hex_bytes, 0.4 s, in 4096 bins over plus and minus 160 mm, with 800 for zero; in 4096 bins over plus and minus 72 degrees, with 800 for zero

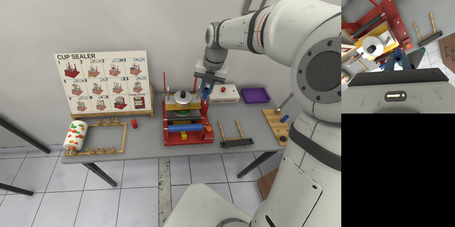R 145 456 455, 0 100 -1, 94 0 -34, 19. Base. Head 36 53. Camera 736, 0 80 60, 100 0 0

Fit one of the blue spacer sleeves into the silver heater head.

7523A16607FB80267CEC3800800800800800
